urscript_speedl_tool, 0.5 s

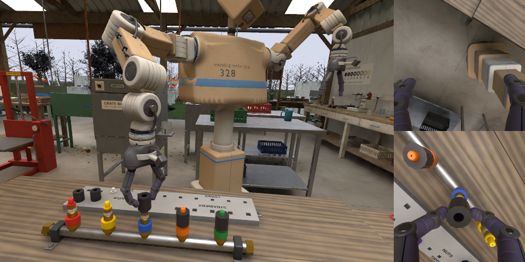R -125 289 456, 0 100 0, -72 0 -69, 29, tips 0 -24 146, 0 22 147. L 602 14 903, 0 100 0, -90 0 -44, 126, tips 0 75 146, 0 -74 147. Base. Camera 1275, 1 23 97, 100 -4 0

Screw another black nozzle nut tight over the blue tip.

speedl(in_tool([0.000, 0.001, 0.048, 0.00, 0.00, 0.00]), a=5) # right
rq_move(226) # right
set_thumb([0.000, 0.000, 0.000]) # right
set_index([0.000, 0.000, 0.000]) # right
speedl(in_tool([0.000, 0.000, 0.000, 0.00, 0.00, 0.00]), a=5) # left
rq_move(0) # left
set_thumb([0.000, 0.000, 0.000]) # left
set_index([0.000, 0.000, 0.000]) # left
set_base([0.000, 0.000, 0.000])
